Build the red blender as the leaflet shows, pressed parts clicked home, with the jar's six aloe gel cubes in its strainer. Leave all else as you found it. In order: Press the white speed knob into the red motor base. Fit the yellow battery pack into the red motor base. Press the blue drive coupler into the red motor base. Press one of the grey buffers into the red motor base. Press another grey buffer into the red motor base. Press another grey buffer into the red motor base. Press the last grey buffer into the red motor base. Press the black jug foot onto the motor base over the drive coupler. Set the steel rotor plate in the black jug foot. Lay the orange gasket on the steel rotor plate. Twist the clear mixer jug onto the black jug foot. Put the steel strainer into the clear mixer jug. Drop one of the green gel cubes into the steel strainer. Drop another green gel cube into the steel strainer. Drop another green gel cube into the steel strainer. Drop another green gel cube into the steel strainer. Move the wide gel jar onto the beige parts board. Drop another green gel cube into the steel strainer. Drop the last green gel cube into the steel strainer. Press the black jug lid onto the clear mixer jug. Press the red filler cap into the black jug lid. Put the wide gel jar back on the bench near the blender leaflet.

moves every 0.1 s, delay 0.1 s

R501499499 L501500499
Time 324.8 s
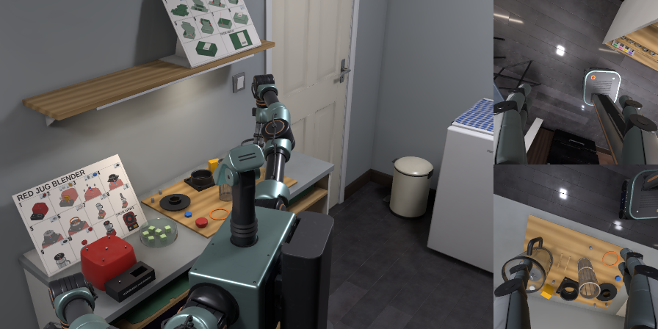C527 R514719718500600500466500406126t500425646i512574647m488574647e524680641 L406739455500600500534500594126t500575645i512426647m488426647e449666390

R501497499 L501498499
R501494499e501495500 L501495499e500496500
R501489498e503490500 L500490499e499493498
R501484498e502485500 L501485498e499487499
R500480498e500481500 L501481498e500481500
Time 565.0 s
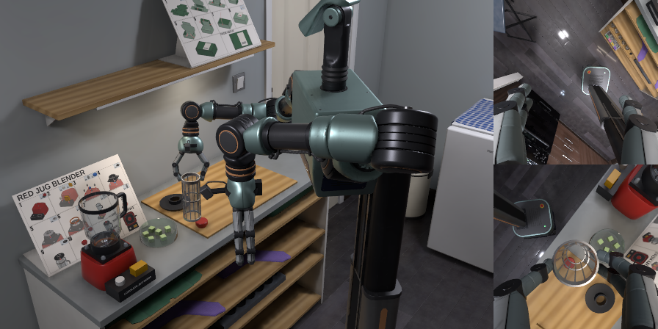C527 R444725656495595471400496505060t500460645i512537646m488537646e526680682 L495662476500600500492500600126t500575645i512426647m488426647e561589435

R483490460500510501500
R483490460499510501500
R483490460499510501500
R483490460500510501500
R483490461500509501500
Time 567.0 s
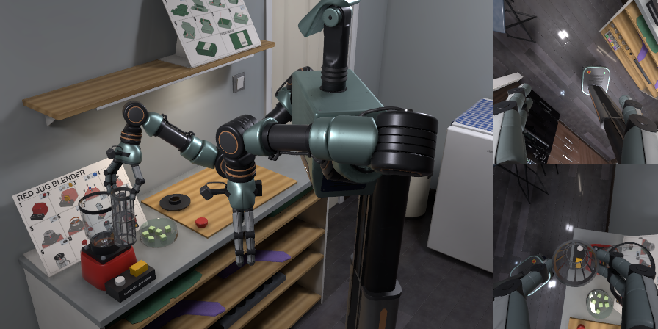C527 R403691580479593469414497551060t500460645i512537646m488537646e482680606 L494662476500600500492500600126t500575645i512426647m488426647e561589435

R481462487498502499500
R481460494499504499500
R480461502499506499500
R480464512501508499500
R480468522502511500500
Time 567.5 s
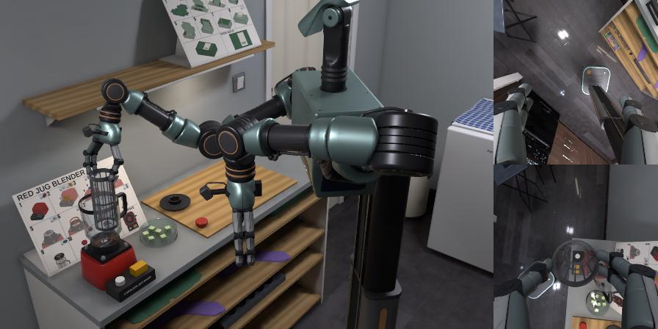C527 R391672578479593471419500558060t500460645i512537646m488537646e471660606 L494662476500600500492500600126t500575645i512426647m488426647e561589435

R482477530503511500500
R483486538503509500500
R486496541503505499500
R490504542502500499500
R494509537501497499500
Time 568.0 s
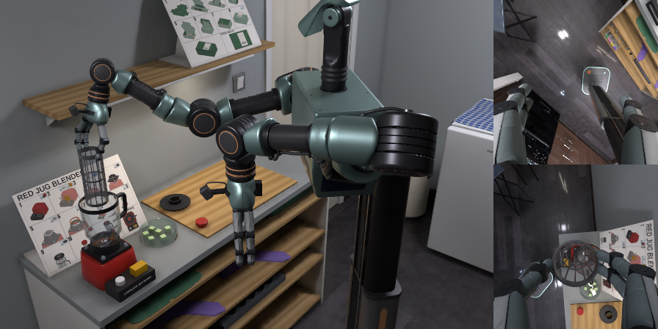C527 R383666594477595478427498568060t500460645i512537646m488537646e466650613 L494662476500600500492500600126t500575645i512426647m488426647e561589435

R498510529500495499500
R500508518499496499500
hold
R502499501
hold
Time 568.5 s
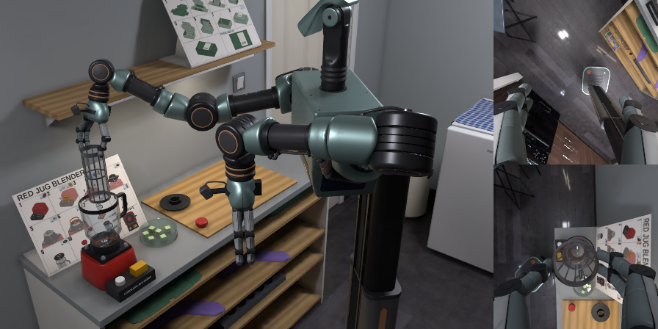C527 R381670605480595476423500564060t500460645i512537646m488537646e465648621 L494662476500600500492500600126t500575645i512426647m488426647e561589434

hold
hold
R502499502 L502499501
R503500503
hold
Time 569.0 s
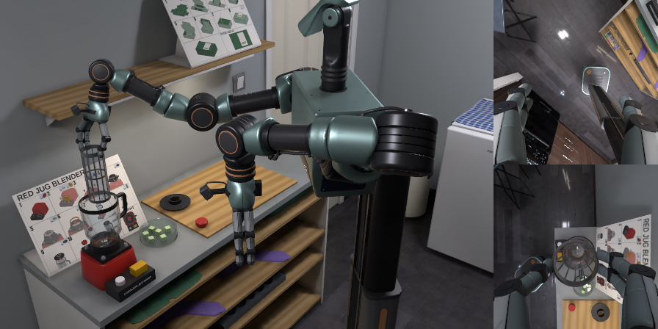C527 R381670604480595476423499564060t500460645i512537646m488537646e465648620 L494662476500600500492500600126t500575645i512426647m488426647e561589435

hold
hold
hold
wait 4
R497508502
R494520504
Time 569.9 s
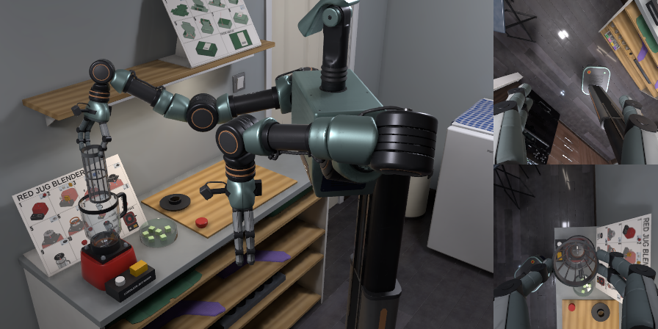C527 R381670605479595476423499564060t500460645i512537646m488537646e465648621 L494662476500600500492500600126t500575645i512426647m488426647e561589435

R496535504
R500545502
R502551501
R502549501
R502544501
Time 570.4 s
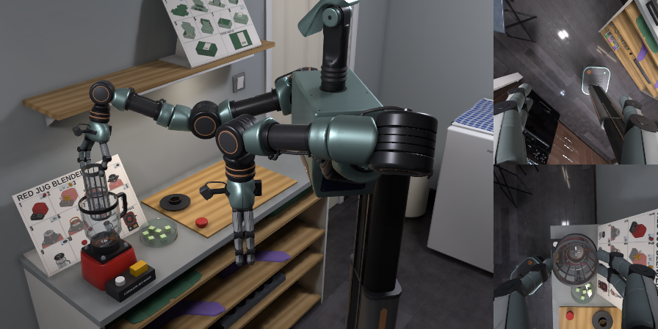C527 R379689605480595476423500564060t500460645i512537646m488537646e468656621 L494662476500600500492500600126t500575645i512426647m488426647e561589435

R502537501
R502530500
R502526500
R502522501
R502518501
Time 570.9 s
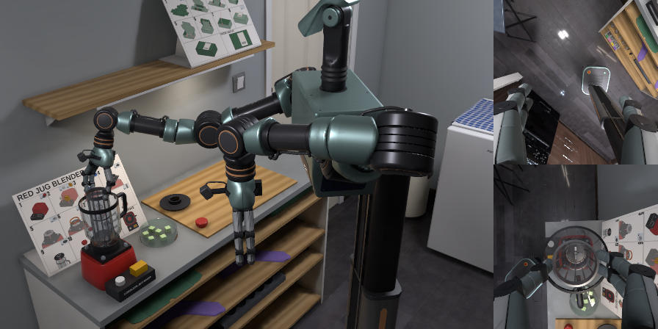C527 R379711605480595476423500564060t500460645i512537646m488537646e471664621 L494662476500600500492500600126t500575645i512426647m488426647e561589435

R502510501
R502502501
hold
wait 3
R502499500
R502500500
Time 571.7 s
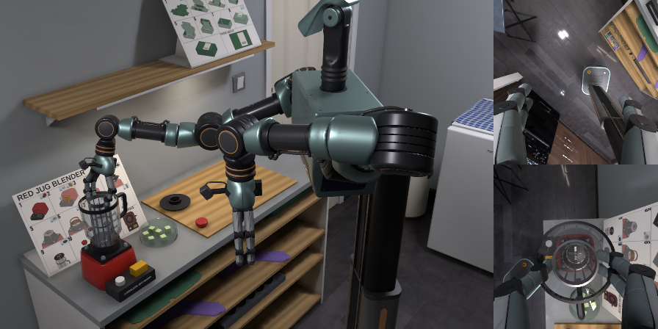C527 R379715606480595476423499564060t500460645i512537646m488537646e471664621 L494662476500600500492500600126t500575645i512426647m488426647e561589435

R502501500
R502502501
R502503501
R502503501
R502502501
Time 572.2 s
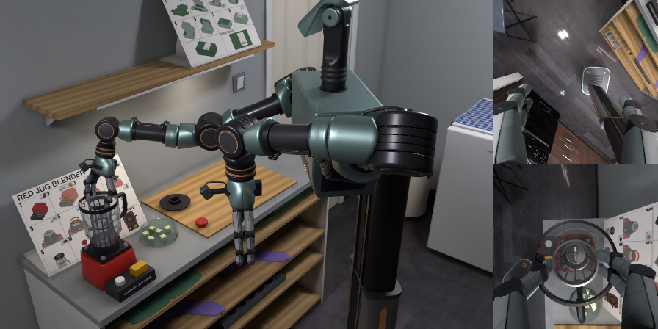C527 R379716605479595476423499564060t500460645i512537646m488537646e471665621 L494662476500600500492500600126t500575645i512426647m488426647e561589435

hold
hold
hold
R502498501
R502495501
R502495500
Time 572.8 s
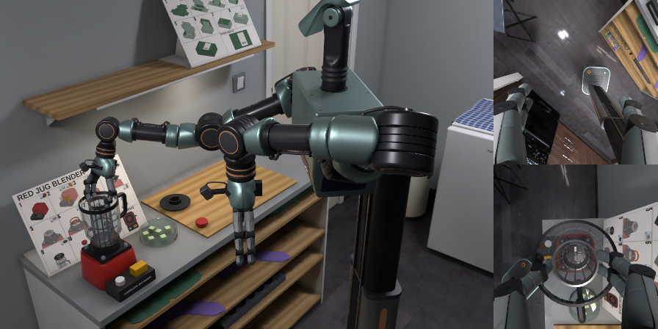C527 R379716605479595477423499564060t500460645i512537646m488537646e471665621 L494662476500600500492500600126t500575645i512426647m488426647e561589435

hold
R503499500
R503501500
R503502500
R502502501
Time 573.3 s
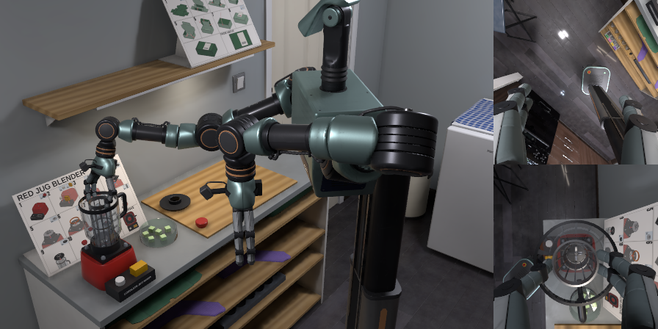C527 R379716605480595476423499564060t500460645i512537646m488537646e471665621 L494662476500600500492500600126t500575645i512426647m488426647e561589435

R501501501
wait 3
Rt500511499i500491499m500492499
Rt500504500i500497500m500497500
Rt500499500i500501500m500501500
Rt500498500i500502500m500502500
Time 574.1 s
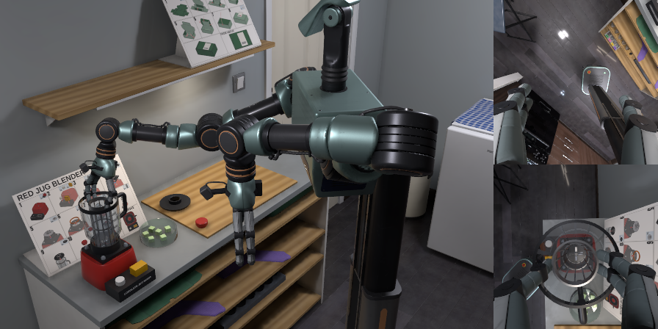C527 R379717605479595477423499564062t500458646i512538647m488537647e471665621 L495662476500600500492500600126t500575645i512426647m488426647e561589435

Rt500498500i500503500m500504500
hold
Rt500499500
R502494502m500504500
R502488502t500501500
R501487501t500501500i500501500m500503500
R502488500
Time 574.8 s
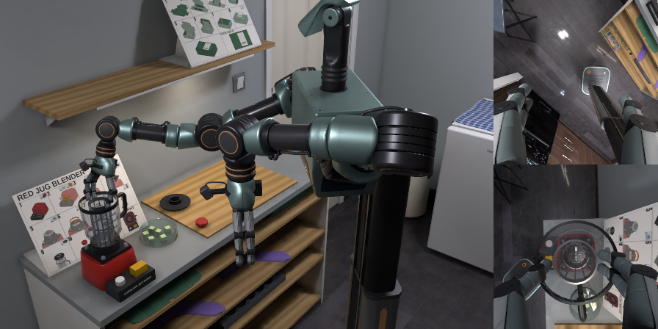C527 R379714605479595476423499564067t500456646i512541647m488541646e471665621 L494662476500600500492500600126t500575645i512426647m488426647e561589435

R502493500i500501500
R502496500i500501500
hold
hold
Rt500510500i500492500m500492500
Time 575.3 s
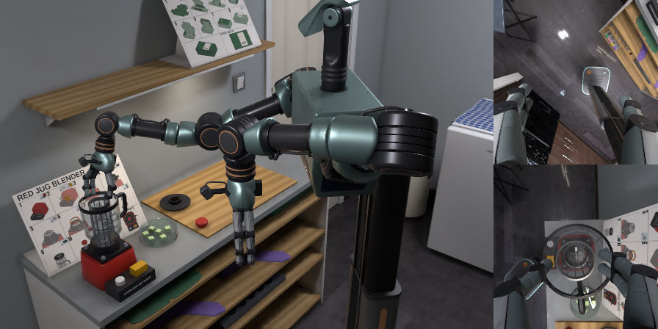C527 R379712605480595476423499564068t500457646i512541647m488542647e471664621 L494662476500600500492500600126t500575645i512426647m488426647e561589435

Rt500511500m500495501
Rt500510500m500490499
Rt500509500i500493500m500490499
Rt500509500i500494500m500490499
Rt500508500i500494500m500491498
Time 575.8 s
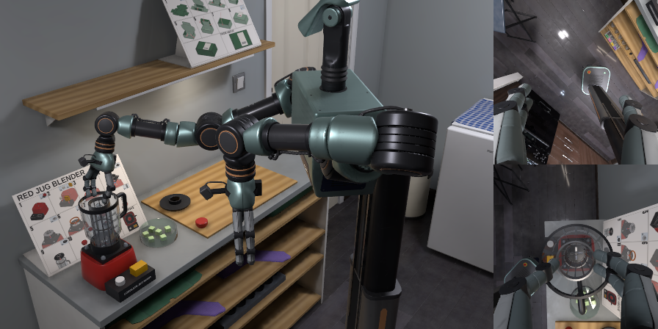C527 R379712605480595476423499564047t500468646i512533647m488532646e471664621 L494662476500600500492500600126t500575645i512426647m488426647e561589435

Ri500494500m500491498
Rt500502500i500494500m500491498
Ri500495500m500491497
Rm500491497
Rm500492498
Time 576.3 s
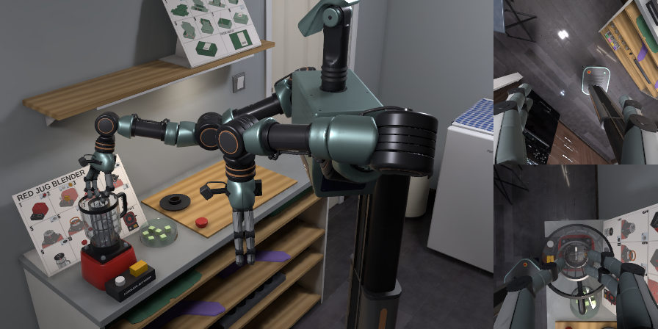C527 R379712605480595476423499564029t500476646i512525647m488519643e471664621 L494662476500600500492500600126t500575645i512426647m488426647e561589435

Rm500493499
R503498501500499501500m500496499
R508493504502497502500m500496499
R515488507504495505500m500496499
R521483510506493507500
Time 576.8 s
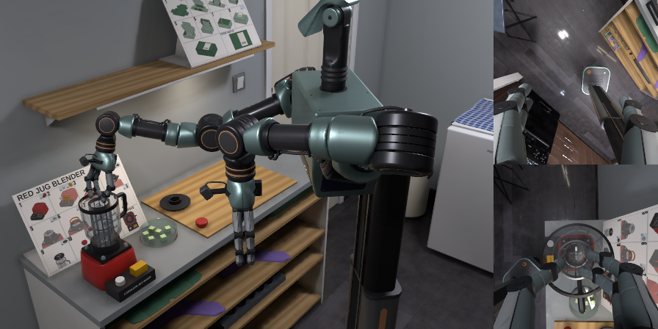C527 R380711605479595477422498562023t500476646i512523647m488510641e472667621 L494662476500600500492500600126t500575645i512426647m488426647e561589435

R527483512507492509500m500496499
R530483514508491510500m500496499
R536489517511489511500m500496499
R539494519513487512500m500496499
R540501518514486512500m500496499
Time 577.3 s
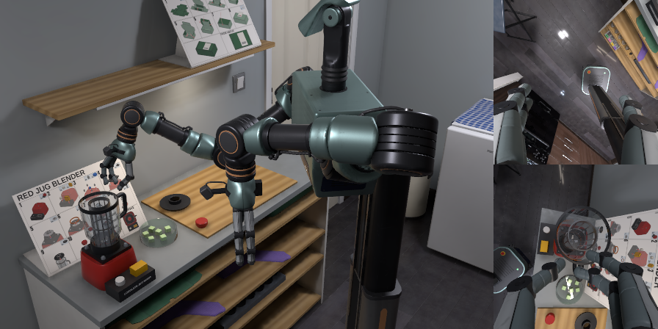C527 R396703613464592488415473545020t500476646i512523647m488503639e489689625 L495662476500600500492500600126t500575645i512426647m488426647e561589435

R538505517513487511500m500496499
R530506514511491508500m500496498
R522506510508493506500m500496498
R511503506504496503500m500496498
R504501503
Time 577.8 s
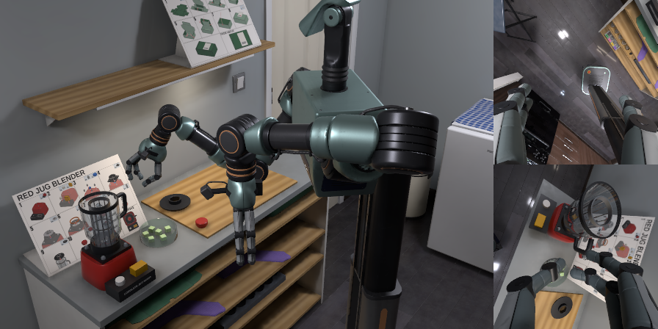C527 R411705620451587497415453523018t500476646i512523647m488498637e504700629 L495662476500600500492500600126t500575645i512426647m488426647e561589435

Rm500497499
hold
hold
hold
B499498502
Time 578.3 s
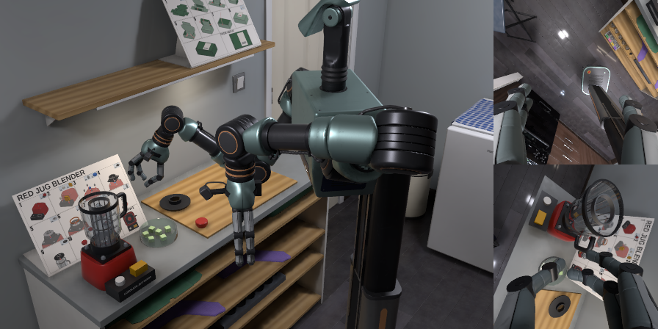C527 R411706621450587497415452521016t500476646i512523647m488494636e505701630 L494662476500600500492500600126t500575645i512426647m488426647e561589435

B499489508
B500476518
R501500504 B501461528
B502449536
B502441541
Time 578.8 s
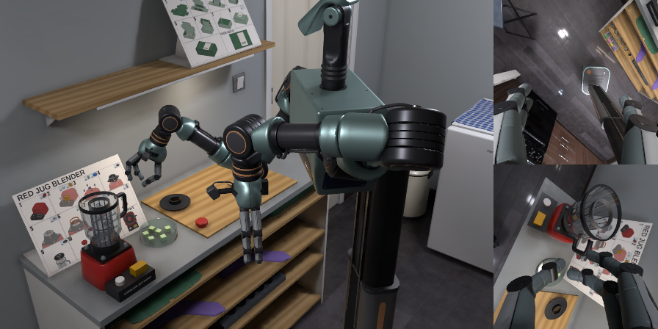C527 R408705620450587495414452517016t500476646i512523647m488494636e501701637 L499663479500600501487499599126t500575645i512426647m488426647e567588444

B502439544
B502439544
B503444541
B502453535
B501464527
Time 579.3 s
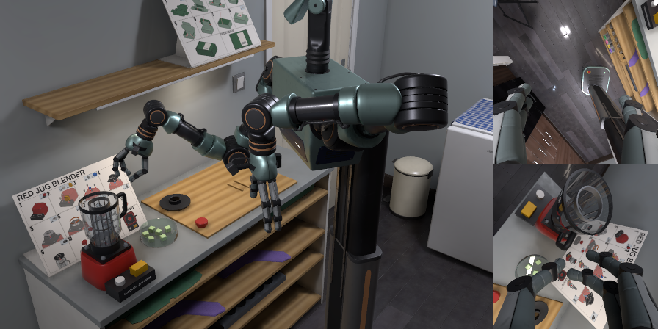C527 R396706629452587486412452504016t500476646i512523647m488494636e485701656 L507662505500600500472500596126t500575645i512426647m488426647e580589477

B501477517
B501489508
hold
hold
hold
